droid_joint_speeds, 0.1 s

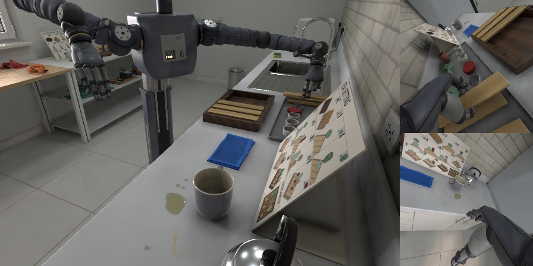R joints 34 123 -31 129 101 -45 26, 389 -412 1125, 0 0 -100, 100 0 0, 96, tips 15 -12 123, 21 106 124, 4 106 125, -13 107 122, -28 104 102. L joints 60 73 -59 68 117 -75 -72, 519 493 963, 1 -1 -100, -50 86 -2, 37, tips 15 -21 124, 24 -73 125, 6 -73 125, -10 -41 58, -21 -40 52. Torso joints 716. Base. Camera 1137 -576 1364, -71 51 -48, 58 82 0

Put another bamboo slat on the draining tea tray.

[-0.01, -0.01, 0.01, 0.00, -0.01, 0.00, 0.01, 0.00, 0.000, 0.000, 0.000, 0.000, 0.000, 0.000, 0.000, 0.000, 0.000, 0.000, 0.000, 0.000, 0.000, 0.000, 0.000, -0.33, 0.49, 0.03, 1.24, 0.15, 0.70, 0.51, 0.77, 0.000, 0.000, 0.000, 0.000, 0.000, 0.000, 0.001, 0.010, 0.002, -0.004, -0.008, -0.010, 0.000, 0.000, 0.000, 0.002, 0.000, 0.000, 0.00]
